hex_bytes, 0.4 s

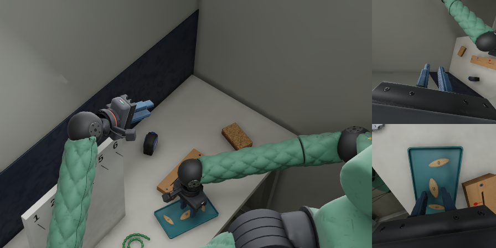R 99 1752 1088, 0 100 0, -68 0 73, 34. L -40 1267 1100, 71 32 63, -24 95 -21, 22. Camera 1786, 4 77 64, 100 -5 0

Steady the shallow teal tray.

81B8088DD800800800B0D7FF8027FE800800800CDC
